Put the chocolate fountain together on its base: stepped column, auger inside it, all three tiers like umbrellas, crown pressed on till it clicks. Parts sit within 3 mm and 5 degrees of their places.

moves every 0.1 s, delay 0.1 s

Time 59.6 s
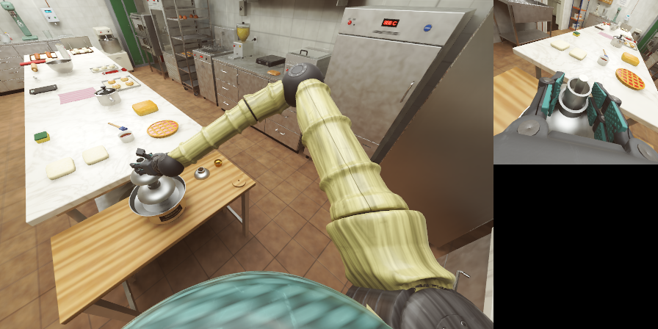C544 R391630386421541545550500587050e540548377

hold
hold
R500507499
R500514499
R500520500
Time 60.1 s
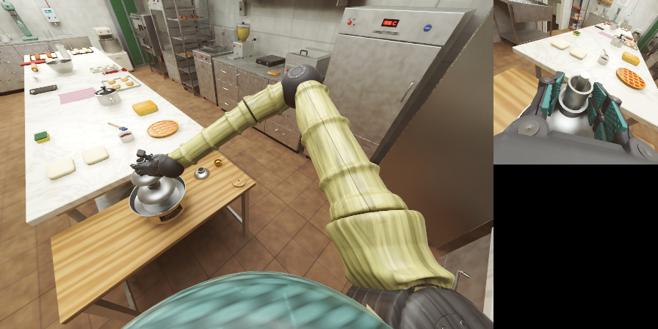C544 R391633386421541545550500587050e540549377

R500522500
R500518499
R501512499
R501508499
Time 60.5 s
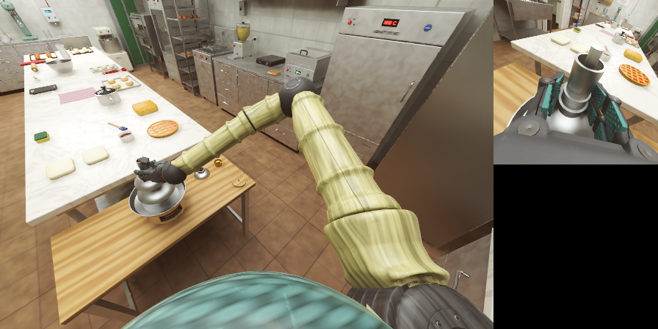C544 R391641386421541545550500587050e539557378

R500507499500500500538
hold
hold
hold
